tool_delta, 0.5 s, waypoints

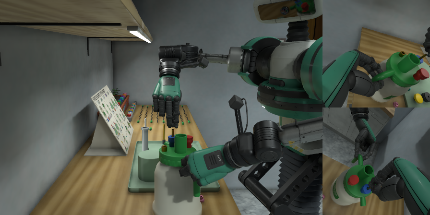R 35 212 809, 1 100 0, -10 0 -99, 0, tips 14 42 123, 24 47 124, 6 47 125, -10 41 61, -21 40 56. L 88 294 692, -8 57 82, 96 -17 22, 11, tips 16 -34 124, 25 -60 125, 5 -60 126, -10 -43 56, -22 -42 51. Base. Camera 474, 0 20 98, 100 -1 0

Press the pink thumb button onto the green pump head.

R500500488500500500500t503515495i498496498m500497497r500500500l500500500 L500500500500500500489t505468485i497513495m500516492r500500500l501501501 B500500500
